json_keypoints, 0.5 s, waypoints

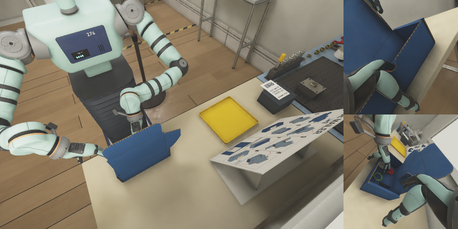R 542 -136 924, 8 -4 -100, 37 93 -1, 81, tips 12 -10 103, 19 89 104, 2 88 106. L 483 26 795, 0 1 -100, -97 24 0, 81, tips 13 11 103, 18 -89 104, 3 -90 106. Base. Camera 859 9 1463, -52 26 -81, 49 87 -4
{"right": {"points": [532.9, -131.1, 1043.1, 523.6, -182.4, 923.9, 561.0, -89.0, 923.2], "thumb": [12.3, -10.5, 103.2], "index": [19.2, 89.4, 104.2], "middle": [2.1, 88.2, 105.7]}, "left": {"points": [482.8, 24.9, 915.1, 434.2, 38.3, 795.2, 531.8, 13.7, 795.1], "thumb": [13.1, 10.5, 102.9], "index": [17.9, -89.2, 104.2], "middle": [2.9, -89.6, 105.9]}, "base": [0.0, 0.0, 0.000]}

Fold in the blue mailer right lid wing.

{"right": {"points": [535.9, -69.0, 1040.9, 515.7, -120.1, 922.9, 586.2, -48.3, 922.7], "thumb": [12.4, -10.0, 103.6], "index": [19.1, 89.7, 103.7], "middle": [4.4, 91.6, 104.4]}, "left": {"points": [486.8, 25.5, 907.3, 434.0, 39.6, 789.2, 531.4, 14.5, 785.5], "thumb": [13.2, 10.5, 103.5], "index": [17.8, -89.3, 104.4], "middle": [4.2, -89.9, 105.8]}, "base": [0.0, -0.1, 0.000]}
